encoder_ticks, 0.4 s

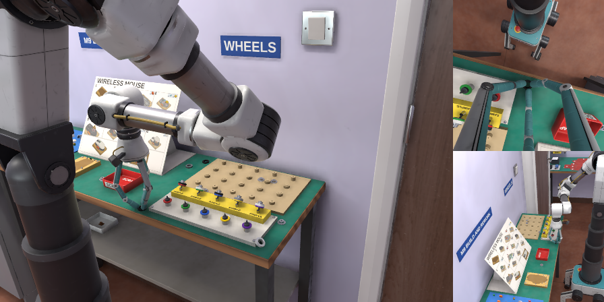R joints 44 15 -97 118 42 -95 24, 283 95 15, 0 0 -100, 18 98 0, 11, tips 0 -13 198, 9 6 198, -10 6 198. Torso joints 487. Camera -268 -622 545, 73 55 -40, 58 -81 -5
2547,2216,944,3387,2525,963,2321,11,0,-13,198,9,6,198,-10,6,198,487

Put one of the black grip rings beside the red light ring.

2595,2267,1000,3479,2596,910,2321,0,0,-5,196,-2,-1,194,0,0,194,487
